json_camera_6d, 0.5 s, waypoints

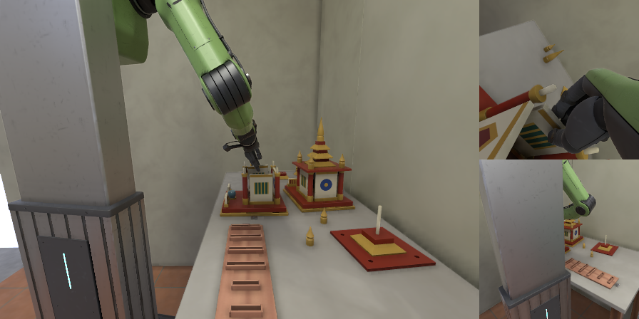R 75 34 908, 42 85 31, -5 -32 95, 2, tips 16 38 124, 25 56 125, 7 55 125, -10 36 63. Base. Camera 354, -3 -98 -19
{"arm": {"position": [0.075, 0.034, 0.908], "rotation": [-0.906, 0.412, 0.096, -0.046, -0.322, 0.945], "gripper": 0.002, "thumb": [0.016, 0.038, 0.124], "index": [0.025, 0.056, 0.125], "middle": [0.007, 0.055, 0.125], "ring": [-0.010, 0.036, 0.063]}, "base": [0.000, 0.000, 0.000]}

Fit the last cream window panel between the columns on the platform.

{"arm": {"position": [0.078, 0.039, 0.911], "rotation": [-0.902, 0.422, 0.091, -0.046, -0.305, 0.951], "gripper": 0.000, "thumb": [0.017, 0.059, 0.115], "index": [0.022, 0.045, 0.121], "middle": [0.005, 0.045, 0.121], "ring": [-0.010, 0.037, 0.063]}, "base": [0.000, 0.000, -0.001]}
